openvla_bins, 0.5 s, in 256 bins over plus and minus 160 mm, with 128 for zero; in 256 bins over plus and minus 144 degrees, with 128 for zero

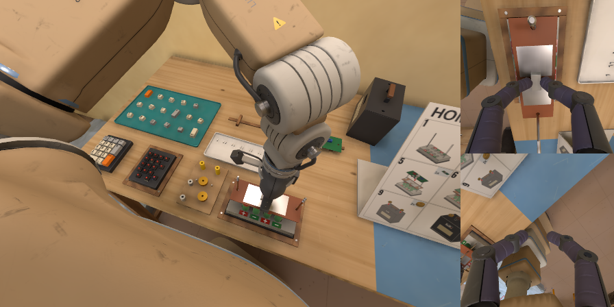R 379 166 250, 0 56 83, 42 75 -51, 25, tips 0 -21 146, 0 21 147. L 85 97 452, 1 54 84, 34 -79 51, 10, tips 0 12 146, 0 -14 147. Base. Head 35 56. Camera 522, 0 -56 -83

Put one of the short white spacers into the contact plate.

128 128 128 128 128 128 50 128 128 128 128 128 128 127 107 99 127 128 128 69 128 142 128 128 117 129 128 128 128 128 128
